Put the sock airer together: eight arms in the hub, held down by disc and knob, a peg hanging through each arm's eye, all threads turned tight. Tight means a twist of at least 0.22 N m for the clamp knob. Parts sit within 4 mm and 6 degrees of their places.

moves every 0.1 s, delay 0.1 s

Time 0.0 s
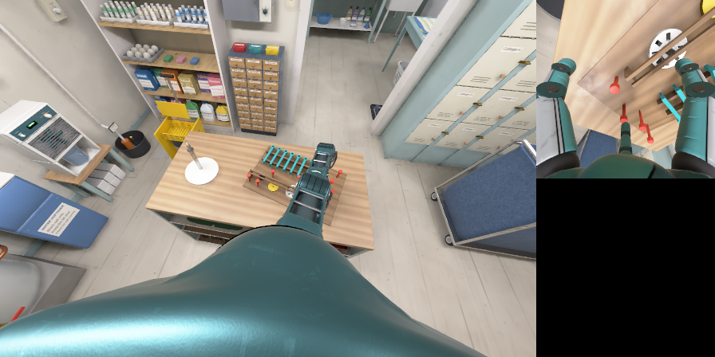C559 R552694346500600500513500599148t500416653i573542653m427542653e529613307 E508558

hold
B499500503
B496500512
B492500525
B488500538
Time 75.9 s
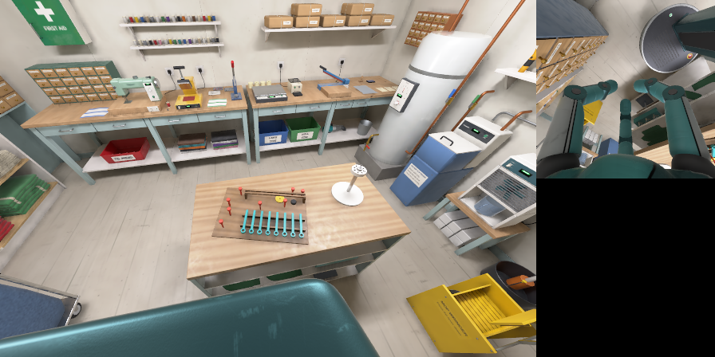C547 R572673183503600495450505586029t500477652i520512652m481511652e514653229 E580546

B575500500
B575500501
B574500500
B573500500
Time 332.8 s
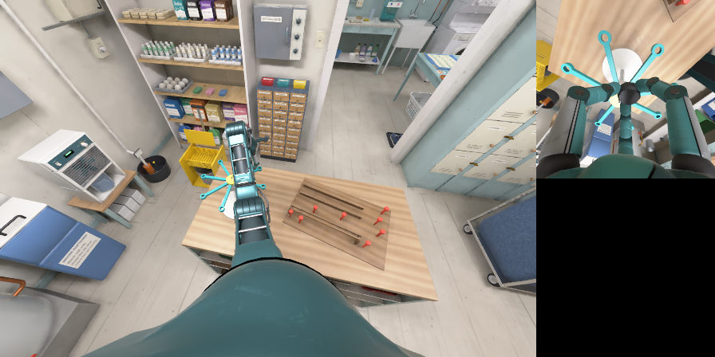C553 R475651385500600500487500401027t500483651i522513652m480511651e483618308 E503552

R499499499 B500500536
Rt500515493i476485486 B500500517
R504499500i476485486
Ri476485486
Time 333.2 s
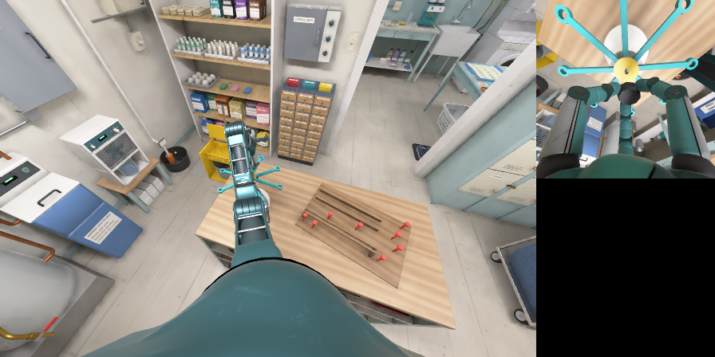C553 R476650385500600500487500401027t500483651i522513652m480511651e487618308 E503552

Ri476485485
Ri476485485
Ri476484485
Ri476484486
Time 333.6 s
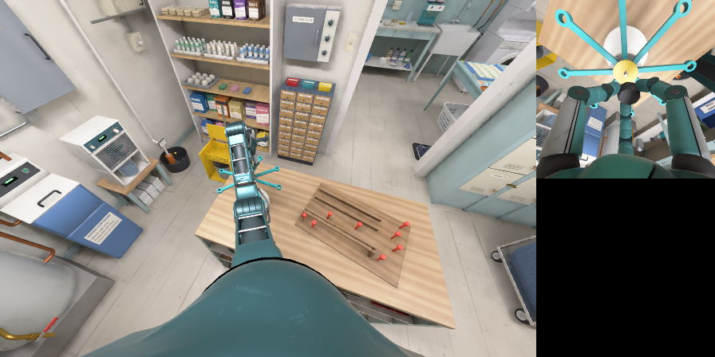C553 R475650385500600500487500401027t500482651i522513652m480511651e486618308 E503552

Ri476484486
Ri476484486
R501500500i476484485
R499501500i476484485
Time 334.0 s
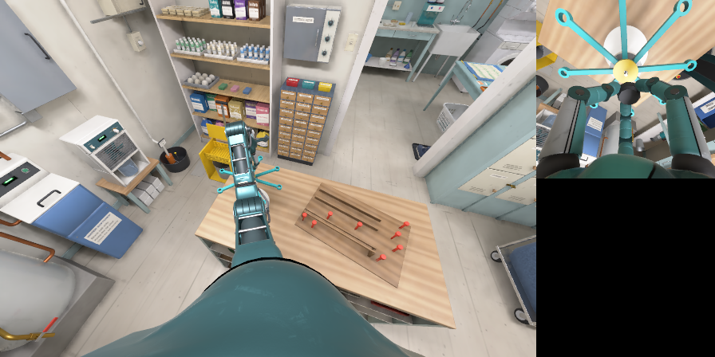C553 R475650385500600500487500401027t500482651i522513652m480511651e486618308 E503552

R493509502i476484485
R488517503i476484485m521487488
R488520504500501500500i476484485
R490518503i476484485
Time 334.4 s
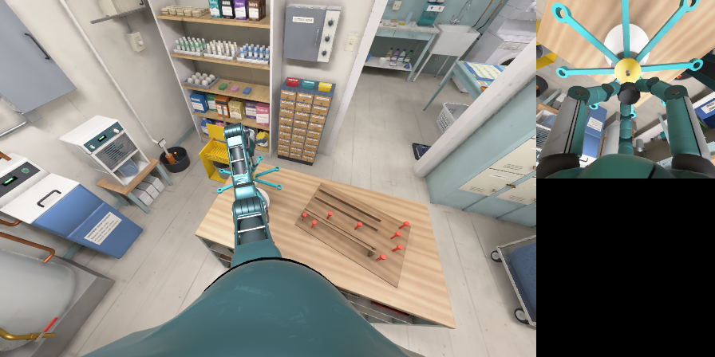C553 R473654386500600500487500401027t500482651i522513652m480511651e485618308 E503552

R495511502i476484485m521487488
Ri476484485m521487488
Ri476484485m521487488
Ri476484485m521487488
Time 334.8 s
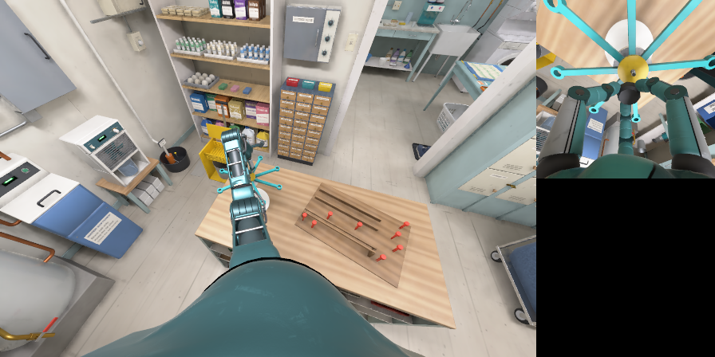C553 R471659387500600500486500401027t500482651i522513652m480511651e483618308 E503552

Ri476484485m521487488
Ri476484485m521487488
Ri476483485m521487488
Ri476483485m521487488
Ri476483485m521487488
R504501500i476483485m521487488
R509503499i476483485m521487488
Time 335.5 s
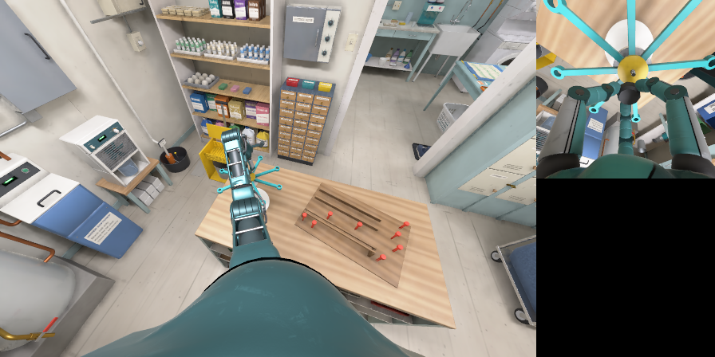C553 R471659387500600500486500401027t500482651i522513652m480511651e484619308 E503552

R512506499499500500500i476483485m521487488
R512508499i476483485m521487488
R508509499i476483485m521487488
R503509500i476483485m521487488
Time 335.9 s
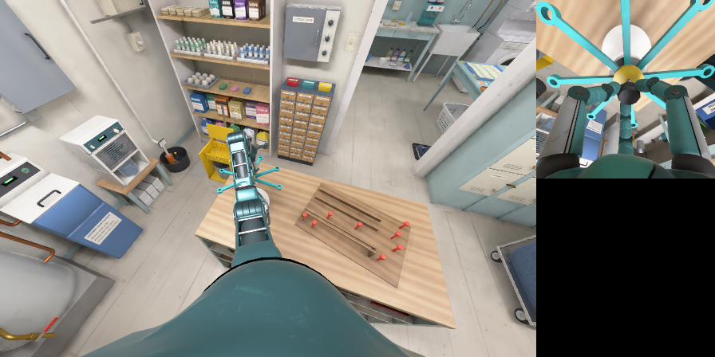C553 R475662387500600499486499401027t500482651i522513652m480511651e486620307 E503552

R500508500i477483485m521487488
R499508500t500515493i477483485m521487488
R500507500i477483485m521487488
R500505500500501500500i477483485m520487488
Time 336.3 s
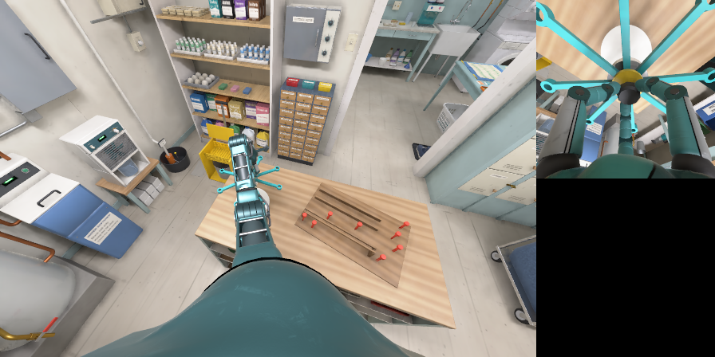C553 R476666387500600499486499401027t500482651i522513652m480511651e486621306 E503552

R501503500500506500500i477483485m520487488
R501501500500513500500i476483485m521487488
R501501500500525500500i477483485m521487488
R501501500500535500500i477483485m521486488
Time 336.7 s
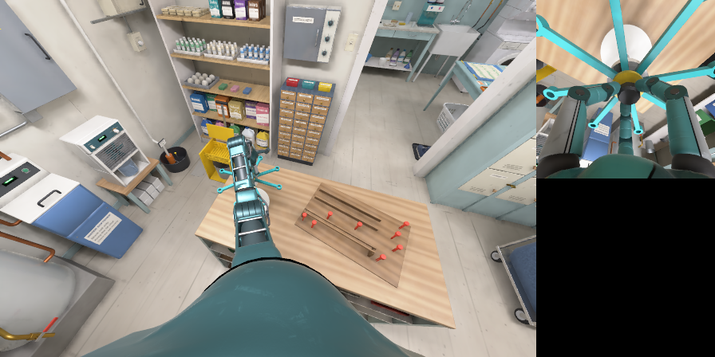C553 R476666387499600499466499406027t500483651i522513652m480512651e485619307 E503552

R502501499500542500500t500516492i475482484m522486487
R502501499500545500500t500518490i472480481m525484484
R501501499499544500500t500521488i470479478m528482481
R501501499499539500500t500522487i468478476m529481480
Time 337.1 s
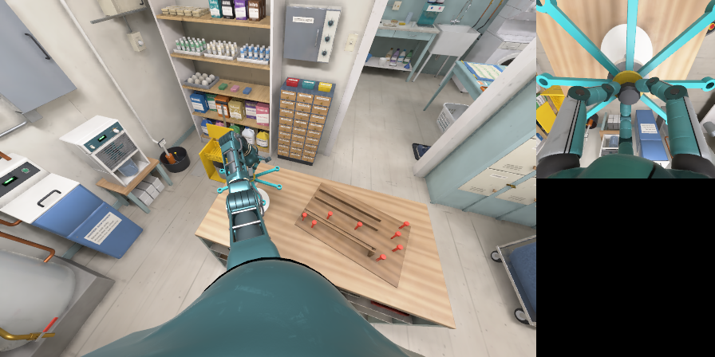C553 R477667386499600500422499438027t500483651i522512652m480511651e481613311 E503552

R501500499500527499500i468478476m529482480
R500500499500516499500t500519490i471479479m527483483
R500500500500507500500t500513493i477482485m520487488
Ri477482485m520487488
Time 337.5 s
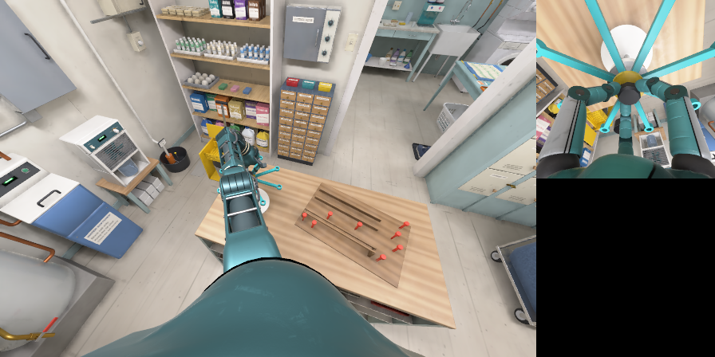C553 R477667386499600500405499469027t500483651i522513652m480511651e478601318 E503552

Ri477482485m520487488
Ri477482485m520486488
Rt500511495i482486490m516490492
Rt500504499i494495498m506496498
Rt500499500i501500500m499500500
Rt500499500
R500501500499500501500t500498500i501501500m499501500
R500500500497500508500t500498500i501501500m498501500
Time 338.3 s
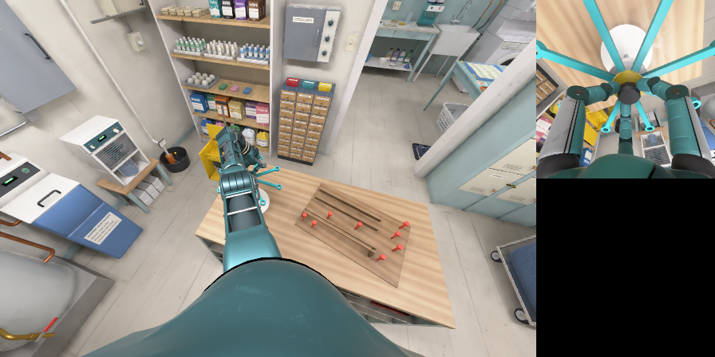C553 R477666386499600500405499469031t500481651i524514652m478513652e478600318 E503552

R500498500495500515500t500493500i504502500m495503500
R501498499495500517500t500490500i504502500
R501497500495500516500t500489500m497501500
R500499500497500510500t500495500i500500501
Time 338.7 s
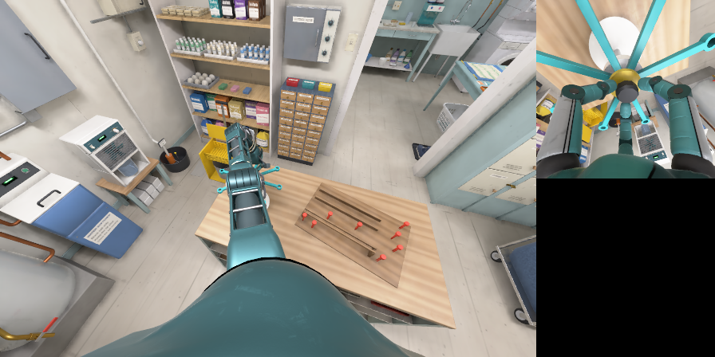C553 R476666385479598493407478470043t500472652i527516652m474515652e485598320 E503552

Rt500499501i499499500
R499500499t500502501m500500501
hold
hold
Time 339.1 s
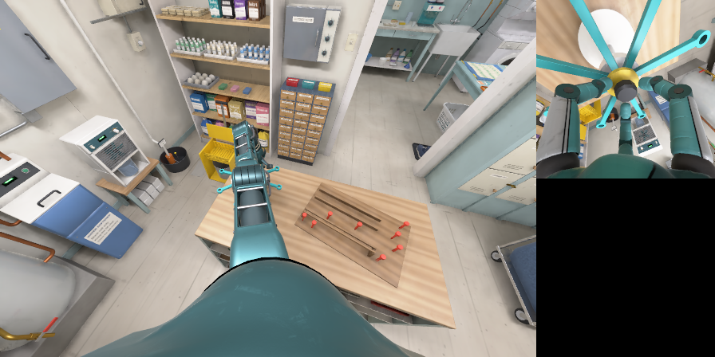C553 R476665386473596491409472470044t500469652i527515652m474515652e486598320 E503552

Rt500503500i498499500m502499500
Rt500505500i496498500m505497500
Rt500505500
R500500500500501500500t500505500i496498500m505497500
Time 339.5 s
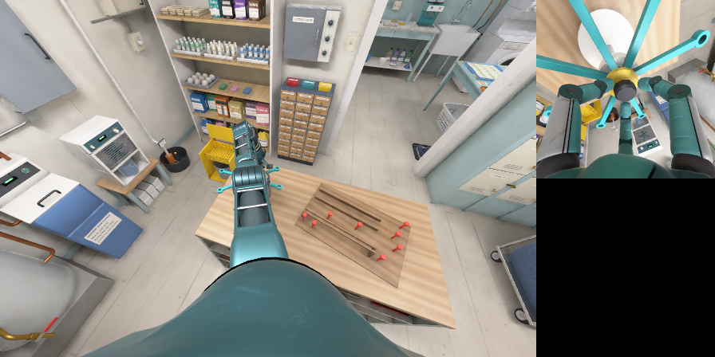C553 R476665385474596492409472470038t500473653i524514652m476514653e486598320 E503552

R500500500500508500500t500501500i496498500m505497500
R500500499500517500500i496498500m501499500
R500500498500531500500t500506498i494497498m507496497
R500501498500544500500t500515494i484491492m516490491
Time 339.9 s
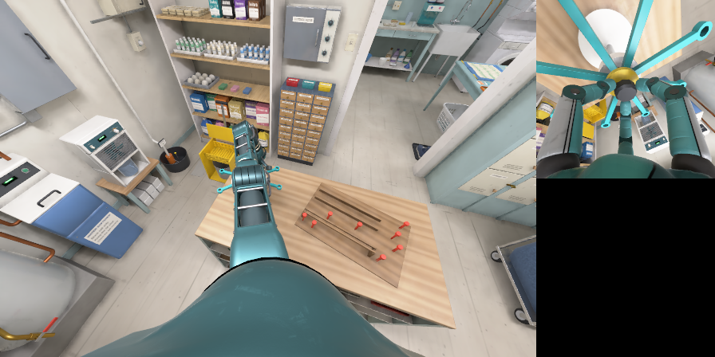C553 R476665386472596497405472487034t500474653i522513653m479512653e486598320 E503552

R499500498499552500500t500518493i481489490m520488489
R499500498499555501500t500519492i479488488m522487488
R498500498500556500500t500520490i477486486m523486486
R498500498500556500500t500522489i475485484m525485484
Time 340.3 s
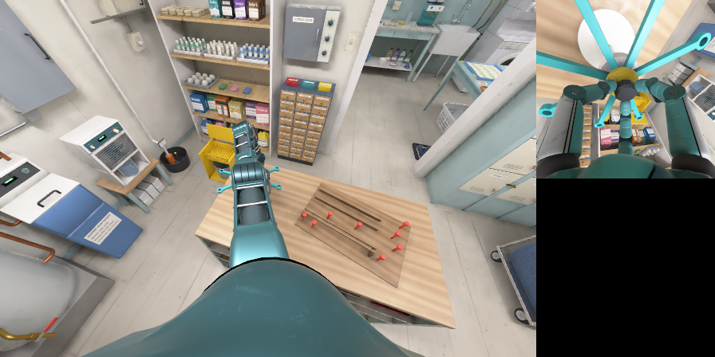C553 R476666385476596514417472548030t500476652i521512652m480511652e486596321 E503552

R497500499500554500500
R497500500500553501500i475485485
R497500500500553501500
R497500501500553501500
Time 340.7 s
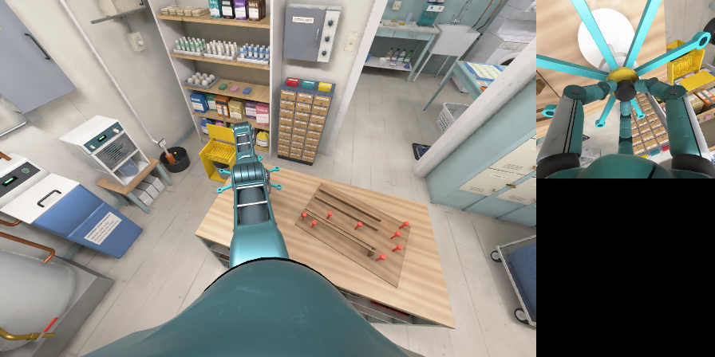C553 R476666385494596527477472593030t500477652i520512652m480511652e486596322 E503552

R497500501500553500500
R498500502500555500500
R498500502500556500500
R499500503501557501500
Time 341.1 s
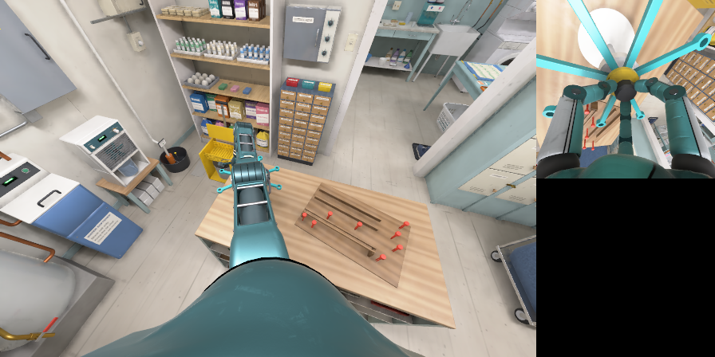C553 R475666385518596522559472576030t500477652i520512652m480511652e486595322 E503552

R499500503501556501500
R499500503501556500500
R500500503500557500500
R501500503500556500500
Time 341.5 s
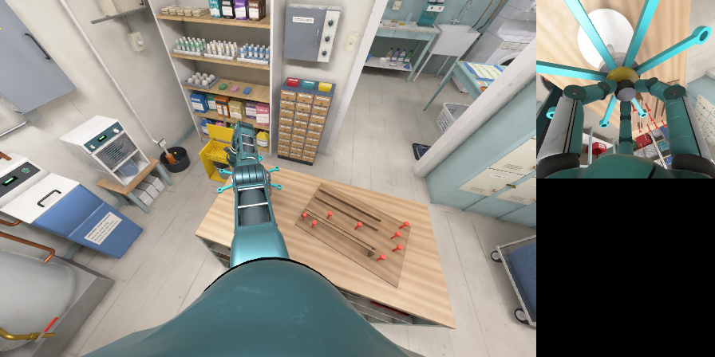C553 R475666385528596505594472516030t500477652i520512652m481511652e486597321 E503552

R501500503500557500500
R502500503501556500500
R502500502501551500500
R502500502501545500500
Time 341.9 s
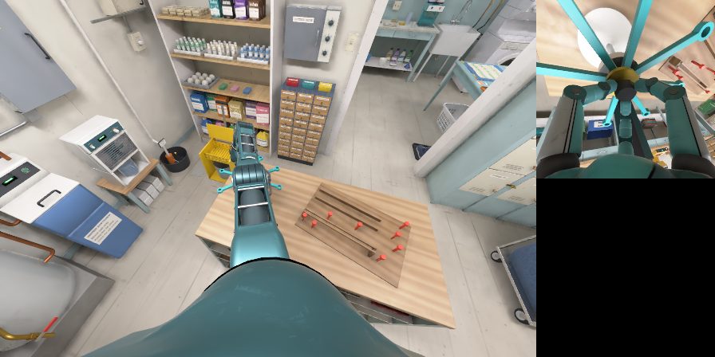C553 R475666386520596480570472434030t500477652i520512652m480511652e487598321 E503552

R501500501500533499500
R501500501500521499500
R501500501500510500500
hold
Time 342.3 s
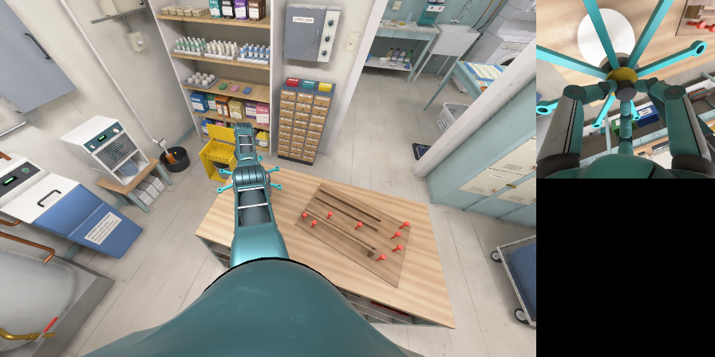C553 R475666386510596474536472411030t500477652i520512652m480511652e487598321 E503552

hold
Rt500516493i481488490m519488490
Rt500506498i493496497m507496497
Rt500499500i501500500m499500500
R500500500500498500500t500499500
R500500500500493500500t500498500i501501500m499500500
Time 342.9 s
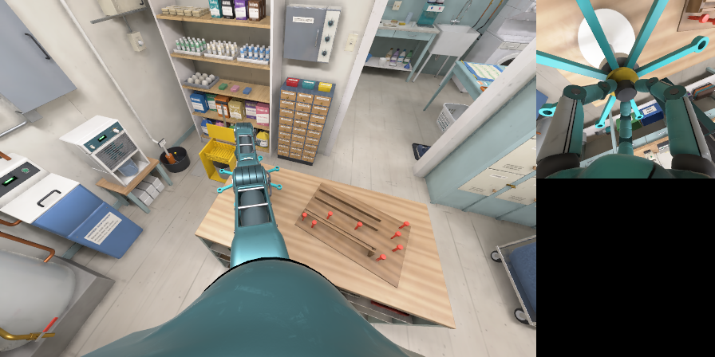C553 R476666386510596474535472411033t500475653i522513652m478512653e487598321 E503552

R500500499500485500500t500498500i501501500m499501500
R499500499500470500500t500496500i504502500m496502500
R499501498500457500500t500496500m496502499
R499500498500449500500
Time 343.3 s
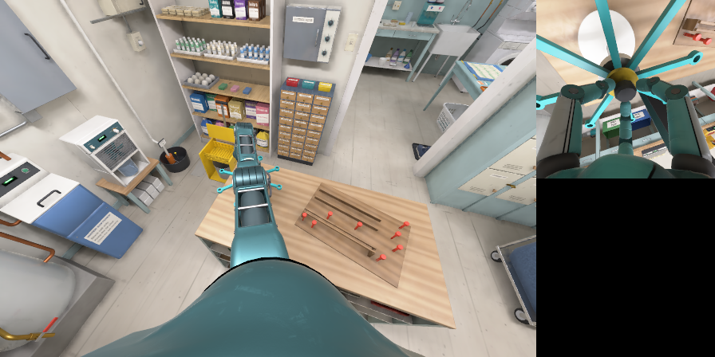C553 R475666386516596477556472422037t500473653i523514652m477513653e487598320 E503552

R499500498500445500500m498501500
R499499498500443500500
R500500497500443500500
R500500497499444501500
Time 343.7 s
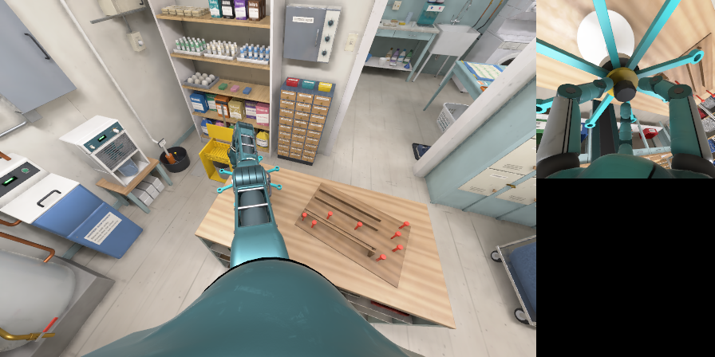C553 R475666386528596499596472494044t500470653i526515652m473515652e487598320 E503552

R501500498499444500500
R501499499500444500500
R501500498500444500500
R502500498499445500500
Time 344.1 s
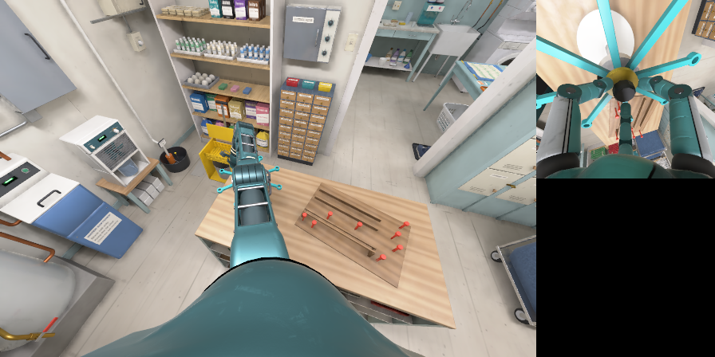C553 R475666385522596518575471559044t500470653i526515652m473515652e487597321 E503552

R502499498499445500500
R502499499500446500500
R502500499500447500500
R502500500500447500500
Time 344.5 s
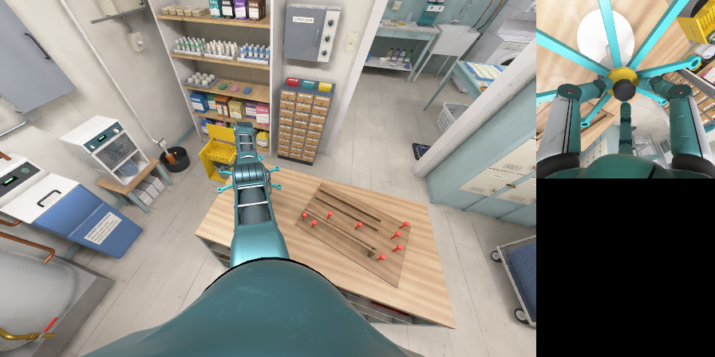C553 R476666385499596528500471596044t500470653i526515652m473515652e487597321 E503552

R501500501500446500500
R501500501500446499500
R500500501500445499500
R500500501500444500500
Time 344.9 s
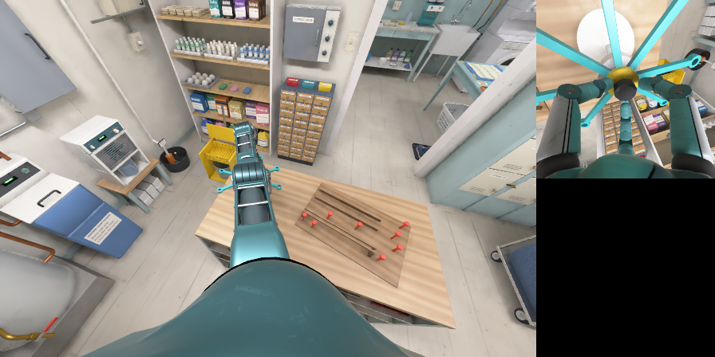C553 R476666385482596522438472574044t500470653i526515652m473515652e486596321 E503552

R500500501500444500500
R500500502500444499500
R500500502500444499500
R499500503501443500500
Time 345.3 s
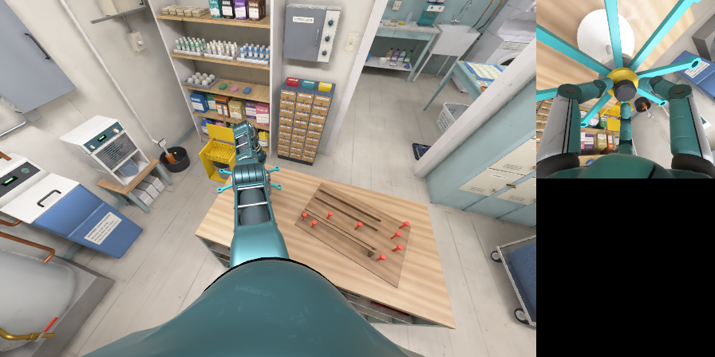C553 R476665385472596498404472494044t500470653i526515652m473515652e486596321 E503552

R499501502501444500500
R499500502500444500500
R499499502500445500500
R499499502500448500500
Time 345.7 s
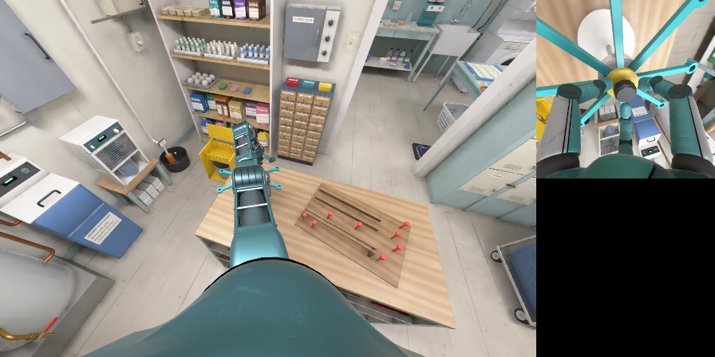C553 R476666385480596480432472432044t500470653i526515652m473515652e486597321 E503552

R499501501501454500500
R499500501501468501500
R499500500500480501500
R500500500500491500500
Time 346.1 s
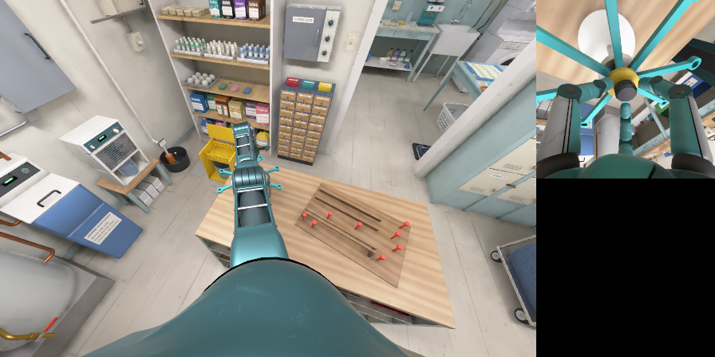C553 R476666386497596472488472405044t500470653i526515652m473515652e486599320 E503552

R500500500500497500500
hold
hold
Rt500503500i498499500m502499500
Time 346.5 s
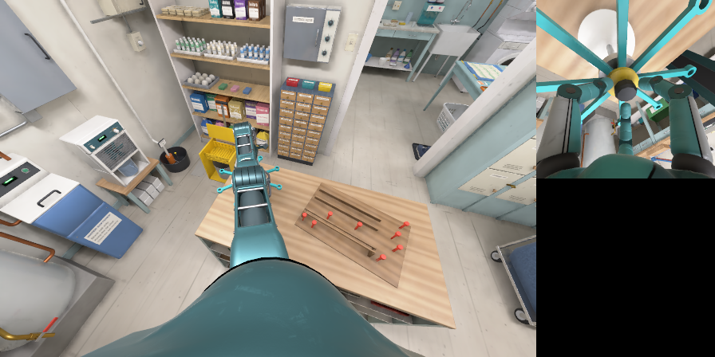C553 R476666386499596472496472404044t500470653i526515652m473515652e486598320 E503552

Rt500505500i496498500m504498500
Rt500505500m504498500
R501500500500501500500t500505500i496498500m504498500
R501500500500507500500t500505500i496498500m504498500
R501500499500516500500t500505500i496498500m504498500
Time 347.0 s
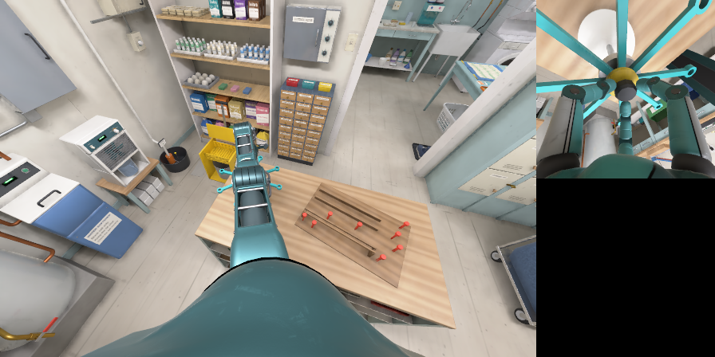C553 R476666386498596472494472404034t500476653i522513652m477513653e487598320 E503552

R501500499500530500500t500504498i496497498m505497498
R501501498500543500500t500512494i485492493m515492493
R502501498500551500500t500520490i476486486m523486486
R501500498500555500500t500522489i474485485m525485485
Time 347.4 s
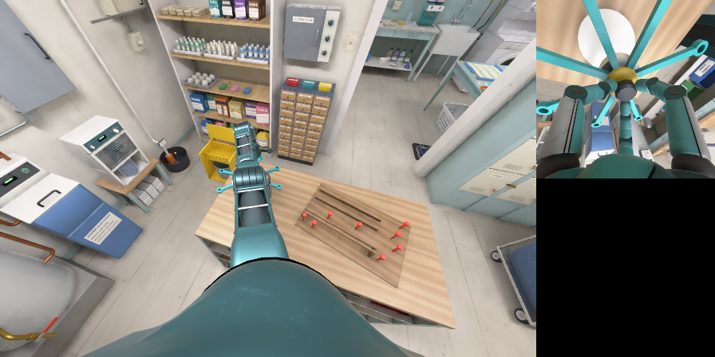C553 R476666386487596475458472414031t500477653i521512652m479512652e487599320 E503552

R501500498499557500500
R500501498499557499500i476486486
R500501498499556499500
R499501498500556500500
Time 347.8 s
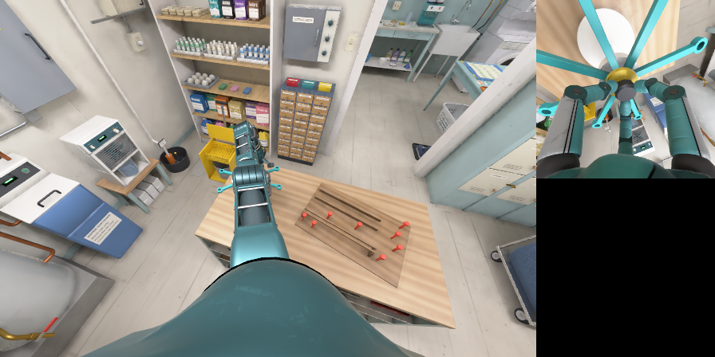C553 R476666386473596492408472473028t500478652i520511651m481511651e486597321 E503552

R499501498500556500500
R498501498500556500500
R498501499499556500500
R498501499499556500500
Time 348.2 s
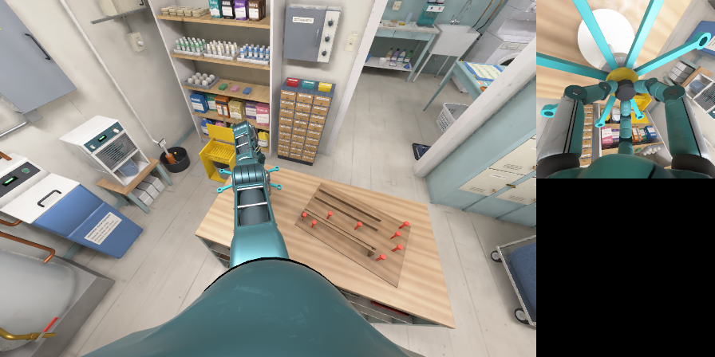C553 R476666385478596517423472557028t500478652i520511651m481511651e486596322 E503552

R497501499500555500500
R497501500500553501500
R497501501500552501500
R498501501500553501500
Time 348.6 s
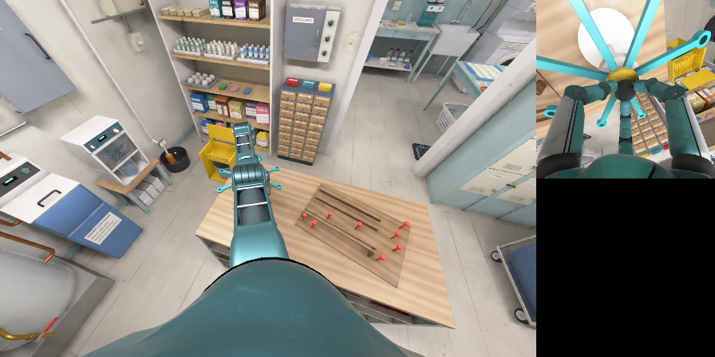C553 R476666385495596528479472594028t500478652i520511651m481511651e486596321 E503552

R498501502500554501500i477485486m523486486
R498501502500555501500i477485486m523486486
R498501503500556501500i477485486m523486486
R499501503501557501500i477485486m523486486
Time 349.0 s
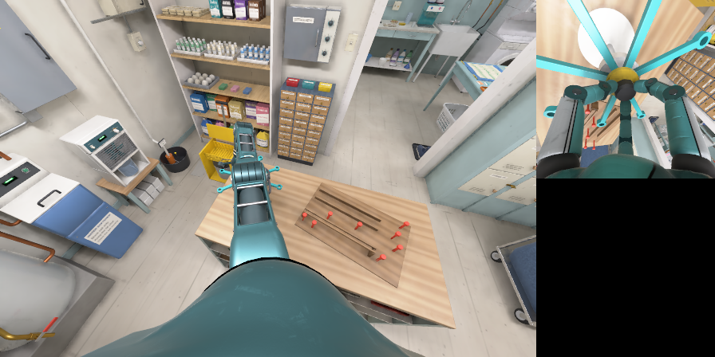C553 R476666385519596522560472575028t500478652i520511651m481511651e486595322 E503552

R499501503501557501500i477485486m523486486
R500501503501556501500i477485486m522486486
R500501503501557501500i477485486m522486486
R501501503501557501500t500522489i478485486m522486486
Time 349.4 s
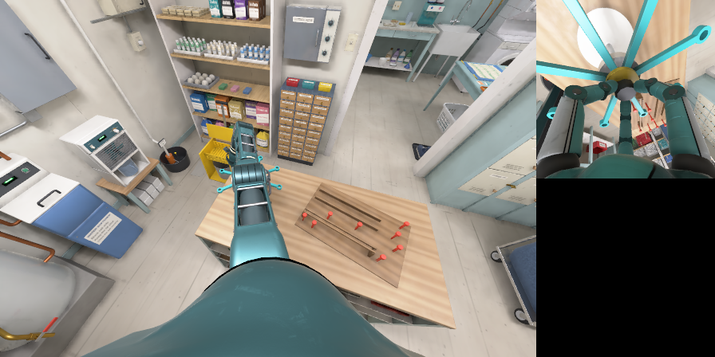C553 R475666385529596501596471507028t500478652i520511651m481511651e487597321 E503552

R502501503501557501500i478485486m522486487
R502501503501556500500i478484486m522486487
R502501502501552500500i478485487m522486487
R502501502501545500500i478484487m522486487
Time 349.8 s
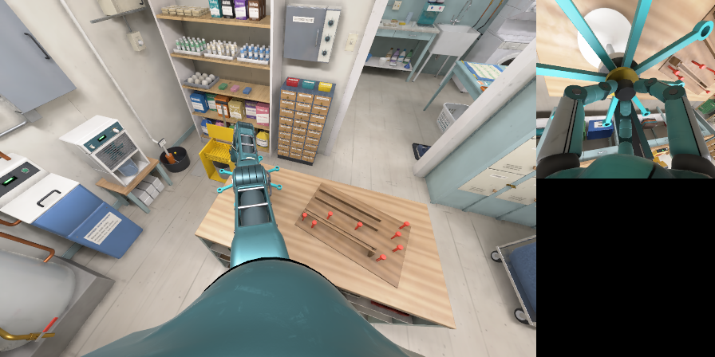C553 R475666385522596482575471441028t500478652i519511651m481511651e487597321 E503552

R502501501501533500500i478484487m521486487
R501501501501520500500i478484487m521485487
R501501500501509500500i479484487m521485487
Ri479484487m521485487
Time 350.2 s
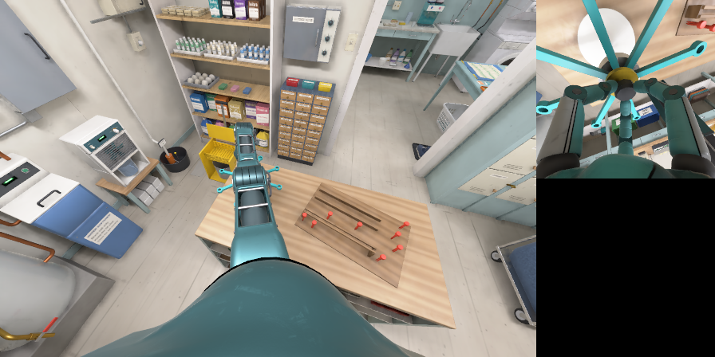C553 R475666386510596474536472411028t500478652i519511651m481511651e487598320 E503552

R500501500i479484487m521485487
R500501500500500499500i479484487m521485487
Ri479484487m521485487
Ri479484487m521485487
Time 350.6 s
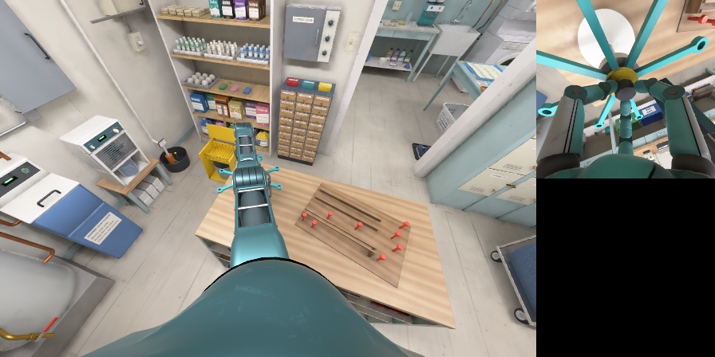C553 R475666386510596474535472411028t500478652i519511651m481511651e487598320 E503552

Rt500517492i484487491m516488491
Rt500506498i494495498m506496498
Rt500499500i501500500m499500500
Rt500499500
R500501500500499500500t500499499i501501499m499501499
R500501500500493500500t500498500i501501500m498501500
R500501500500485501500t500495500i504502500m496502500
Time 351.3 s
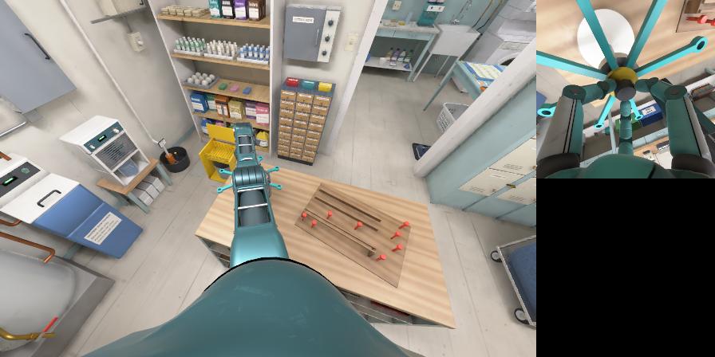C553 R475666386511596474537471411033t500475652i522512651m479512651e486598321 E503552

R499500500500470501500t500494500i505503501m495503501
R499499499500457500500t500496500i505503501
R498499499501449500500i502501501
R499500498500445500500
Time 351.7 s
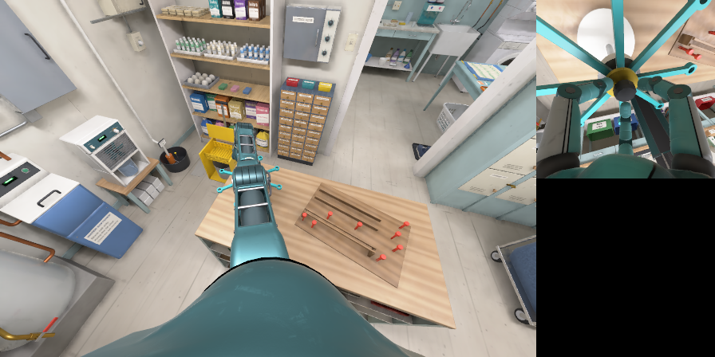C553 R475666385520596480568471433043t500469652i526515652m475515652e486598321 E503552

R500500498500444500500
R500499498500444501500
R501499498499444501500
R501500498499444500500
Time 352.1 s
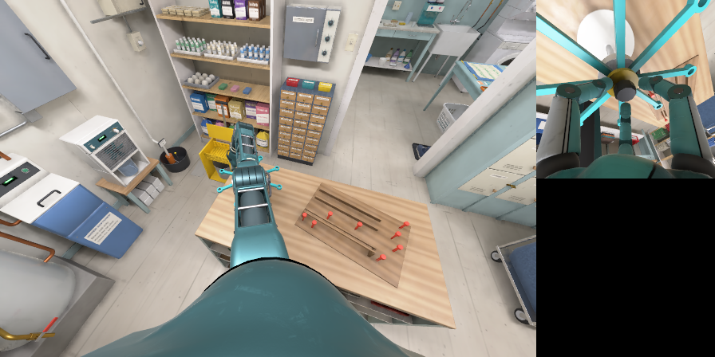C553 R475666385528596502596472504044t500469652i526515653m474515652e487598320 E503552

R501499498500444500500
R501500498500444500500
R502500498500444500500
R502499499499445500500
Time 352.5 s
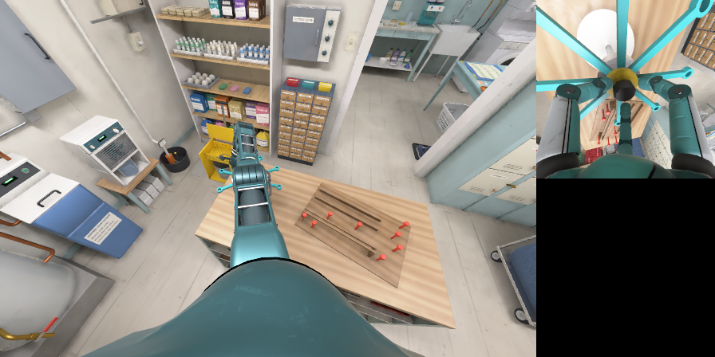C553 R476666385518596522561472574044t500469652i526515653m474515652e487597321 E503552

R502500499499446500500
R501499500500447500500
R501500499500447500500
R501500500500447500500
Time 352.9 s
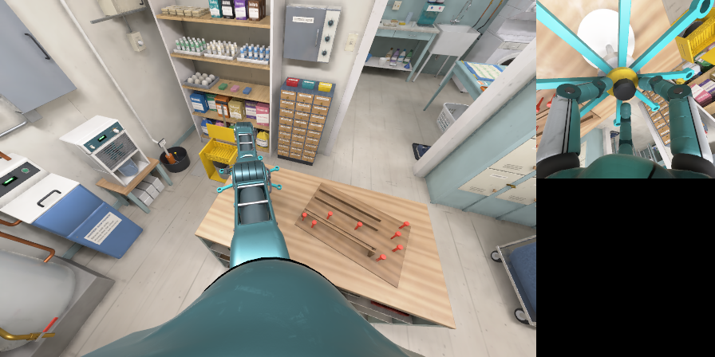C553 R476666385497596528490472595044t500469652i526515653m474515652e487595322 E503552

R501500500500447499500
R501500501500445499500
R500500502500444500500
R500500502500444500500
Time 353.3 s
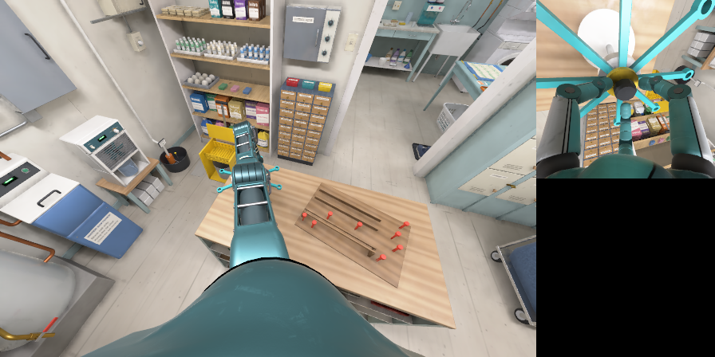C553 R476666385476596515419472551044t500469652i526515653m474515652e486595322 E503552

R500500502500444500500
R500500502500444500500
R500500502501444500500
R499500502501443500500
